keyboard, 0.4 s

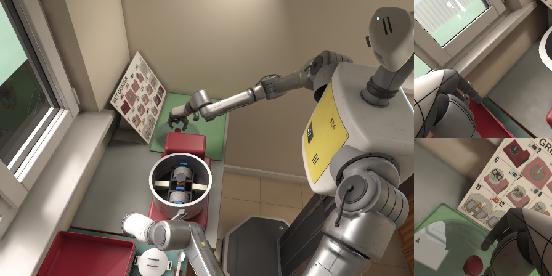R -68 1028 943, 0 100 0, -98 0 19, 27, tips 14 21 134, 16 81 135, 7 47 81, -11 44 72. L -158 898 349, -16 98 8, 88 17 -44, 60, tips 10 2 134, 16 -103 136, 7 -46 80, -11 -43 71. Base. Camera 1101, 6 76 65, 100 -8 0

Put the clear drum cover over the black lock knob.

R> f21 L> x1
